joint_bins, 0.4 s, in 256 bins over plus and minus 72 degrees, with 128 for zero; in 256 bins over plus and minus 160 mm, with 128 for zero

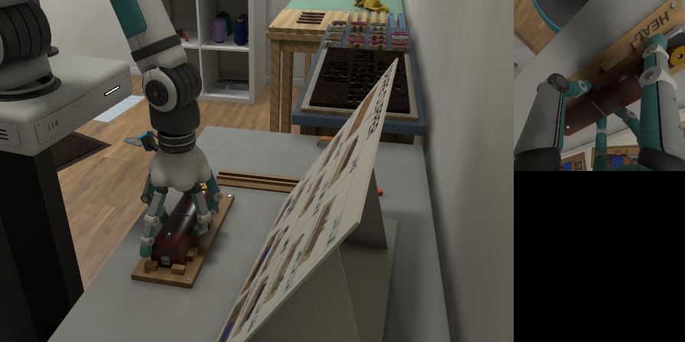R joints 9 21 135 0 24 -15, 419 -59 848, 0 0 -100, 99 12 0, 49, tips 0 -33 145, 99 -32 141, 16 28 145, -16 28 145, -93 -30 143. Torso joints 670. Base. Camera 788 -694 1364, -30 82 -50, 94 34 0

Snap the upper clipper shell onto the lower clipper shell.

128 128 128 128 128 128 59 128 104 140 128 128 128 137 146 137 119 146 137 124 127 126 129 128 128 128
